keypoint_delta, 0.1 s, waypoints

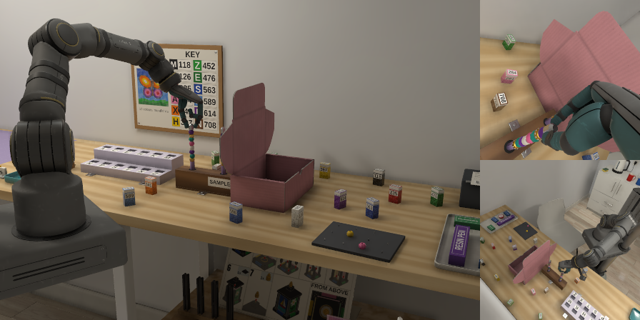R -136 311 1427, 0 100 1, 100 0 -5, 5, tips 13 26 105, 14 49 105, 6 37 59. Base. Camera 498, 0 28 96, 100 1 0

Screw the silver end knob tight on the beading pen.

R499500499496500502505500502t501497500i499503500m500500500 B500500500
